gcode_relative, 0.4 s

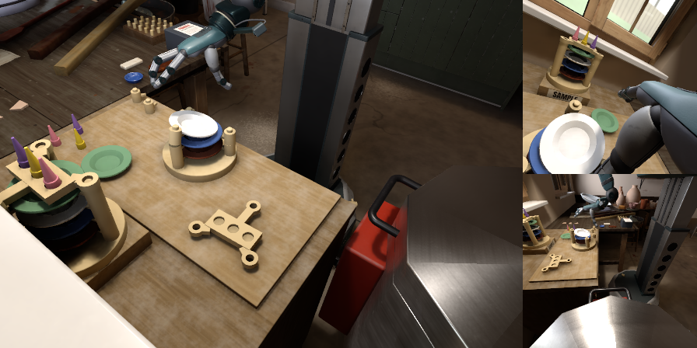R 450 -55 890, 35 13 -93, 86 -45 26, 96, tips 13 -37 107, 21 129 111, 4 129 108. Camera 912 448 1294, -60 -40 -70, -60 80 5

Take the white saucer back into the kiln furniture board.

G91 G1 X3.2 Y2.8 Z-5.1 A0.0 B0.0 C0.5 S96.0
M100 (thumb) 0.1 6.6 3.9
M100 (index) 0.0 -9.3 5.7
M100 (middle) 0.0 -4.2 4.1
